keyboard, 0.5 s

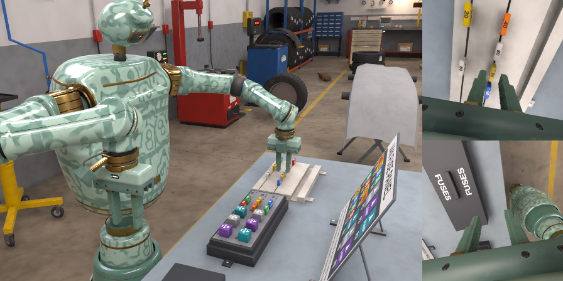R -180 397 679, -1 100 1, -92 -1 39, 40. L 249 550 1281, 0 100 1, 90 1 -44, 22. Base. Camera 618, -1 32 95, 100 3 0

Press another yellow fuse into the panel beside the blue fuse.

L> a1 f10
